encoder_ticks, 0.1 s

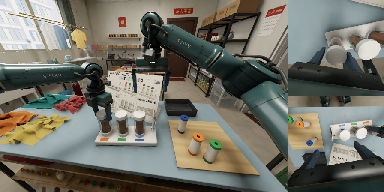R joints 109 16 -74 74 -78 115 -117, 476 -67 276, 0 0 -100, 0 100 0, 110. L joints 116 32 -110 89 -68 86 22, 493 150 141, 0 0 -100, -51 -86 0, 67. Torso joints 295. Base. Head -5 28. Camera 120 -8 432, 88 -8 -46, -9 -100 0
3285,2234,1211,2886,1166,3360,715,110,3371,2413,800,3066,1278,3024,2299,67,295,0,0,2048,1989,2361

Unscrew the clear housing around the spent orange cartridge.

3285,2233,1211,2885,1166,3360,714,110,3345,2421,839,3065,1256,3046,2017,67,295,0,0,2048,1989,2361
